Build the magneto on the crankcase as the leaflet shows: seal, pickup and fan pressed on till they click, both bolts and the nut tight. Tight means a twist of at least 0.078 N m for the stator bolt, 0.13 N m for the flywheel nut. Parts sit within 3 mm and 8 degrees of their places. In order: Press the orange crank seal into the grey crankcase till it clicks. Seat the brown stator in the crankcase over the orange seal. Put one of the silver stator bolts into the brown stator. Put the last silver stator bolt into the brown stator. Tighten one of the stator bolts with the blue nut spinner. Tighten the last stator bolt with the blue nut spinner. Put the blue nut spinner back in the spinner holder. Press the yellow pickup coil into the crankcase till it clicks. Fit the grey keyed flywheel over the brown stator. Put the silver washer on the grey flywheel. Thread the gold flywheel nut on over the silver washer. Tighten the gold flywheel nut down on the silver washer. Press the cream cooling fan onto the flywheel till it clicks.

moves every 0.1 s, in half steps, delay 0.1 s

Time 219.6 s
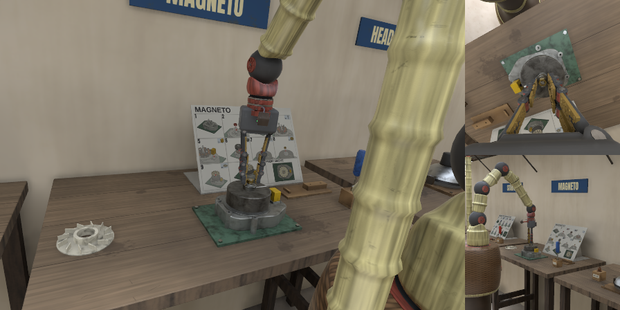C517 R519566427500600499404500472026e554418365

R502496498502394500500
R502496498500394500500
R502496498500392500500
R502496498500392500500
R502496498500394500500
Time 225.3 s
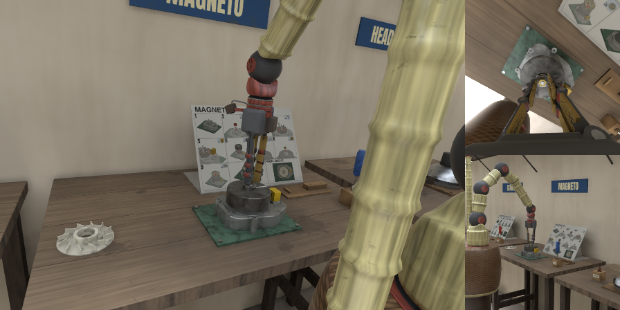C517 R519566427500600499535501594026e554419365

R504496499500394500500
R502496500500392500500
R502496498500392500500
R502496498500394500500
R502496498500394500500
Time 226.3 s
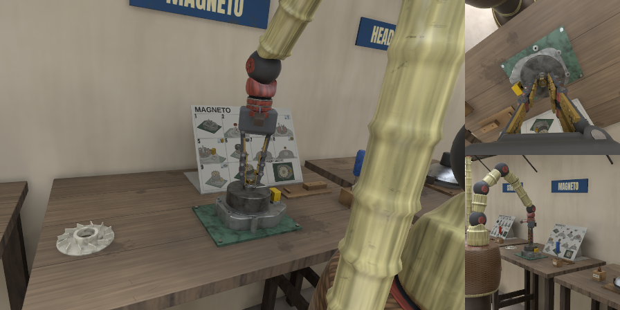C517 R519566427501600500402501482026e554419365

R502496498500392500500
R502496498500394500500
R502496498500394500500
R502496498500392500500
R502496498500392500500
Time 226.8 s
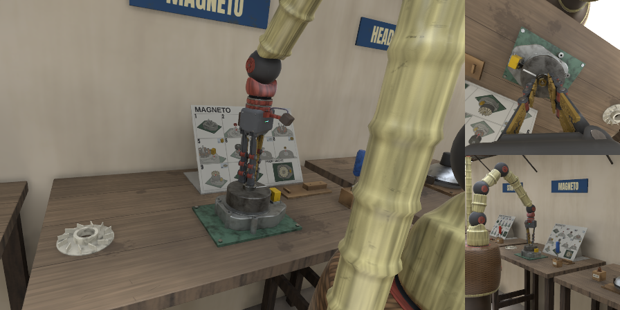C517 R519566427501600500463500407026e554419364

R502498498500394500500
R502498498500394500500
R502496498500392500500
R504496497500392500481
R504496497500394502500
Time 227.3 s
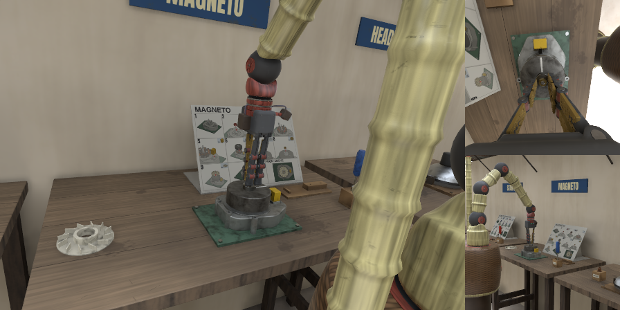C517 R518566427500600500559500419026e554419364

R502496498500402502500
R502496498500438500500
hold
R502498500500496500500
Re491498516
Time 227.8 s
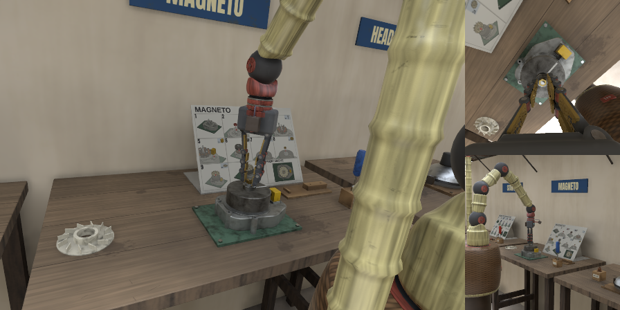C517 R519566427500600499593500465017e554419364

R502496500
hold
hold
hold
R502496500502546500500
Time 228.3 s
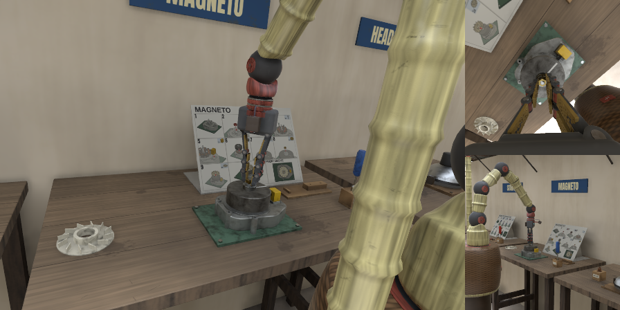C517 R519566427500600499594500465016e554419365

R502496500502590500500
R502496500500606500500
R502496500500606500500
R502496500502608500500
R502496500502608500500
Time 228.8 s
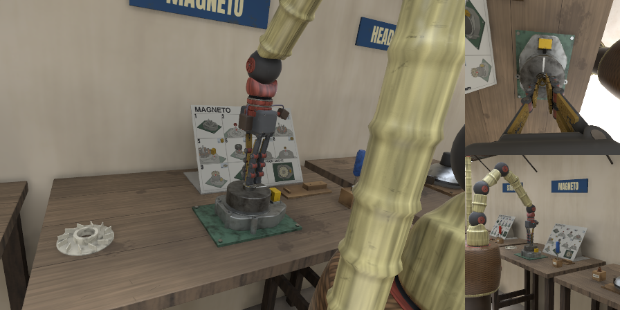C517 R519566427500600500537499407016e554419365

R502496500500606500500
R502496500500606502500
R502496500502608500500
R502496500500608500500
R504496499500606500500
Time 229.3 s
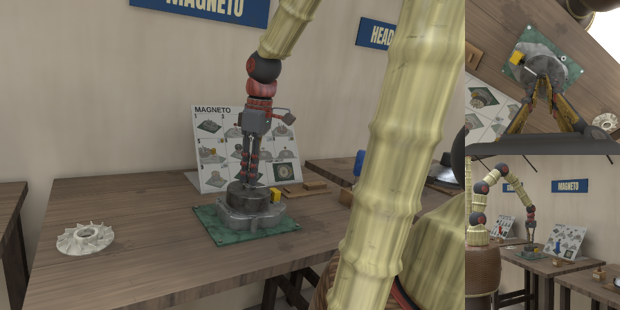C517 R518566427501600500441500419016e553419365

R504496499502606500500
R504496499502608500500
R504496499500608500500
R504496499500606500500
R504496497502606500500
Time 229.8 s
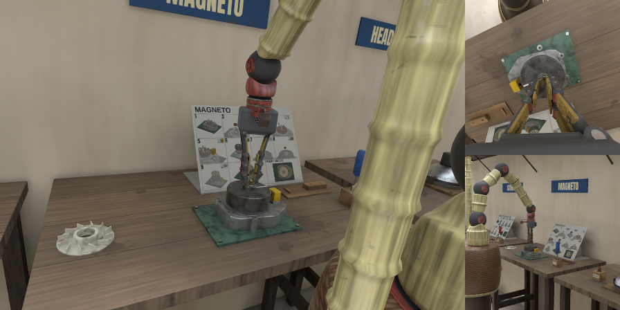C517 R519566427501600499400501506016e554419365

R504496497502608500500
R504496497500608500500
R504496497500606500500
R502496498500606500500
R502496498500608500500
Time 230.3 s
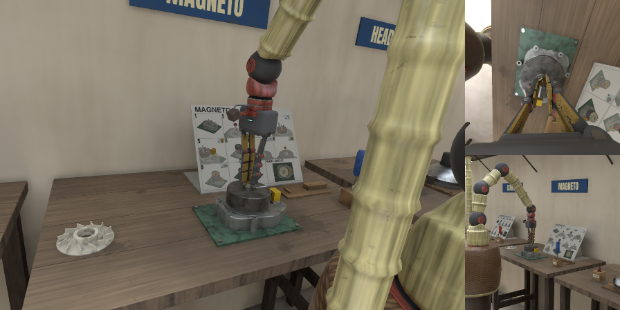C517 R519566427500600499452501587016e554419365

R502496498500608500500
R502496498500608500500
R502496498500608500500
R502498498500606500500
R502498498500598500500
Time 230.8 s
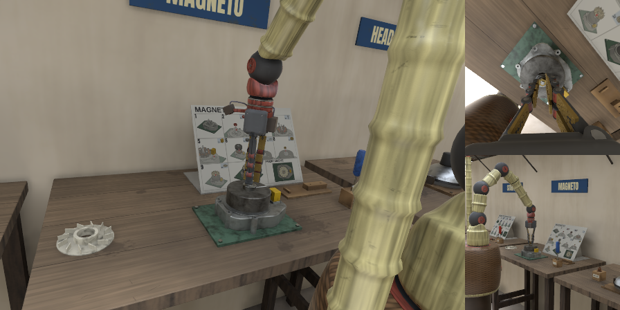C517 R519566427500600499549501587016e554419365

R502496498500562500500
R502496498500524500500
hold
hold
R502496500500498500510
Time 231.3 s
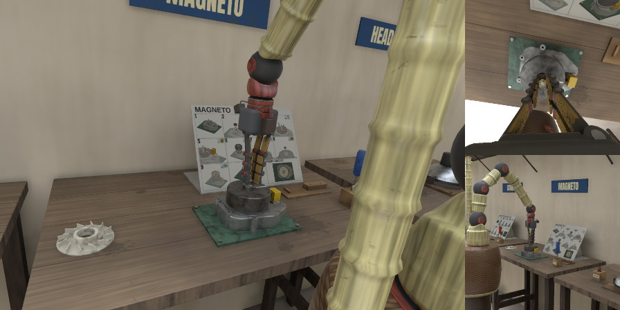C517 R519566427500600499578501563016e554419365

hold
hold
hold
hold
R502498498
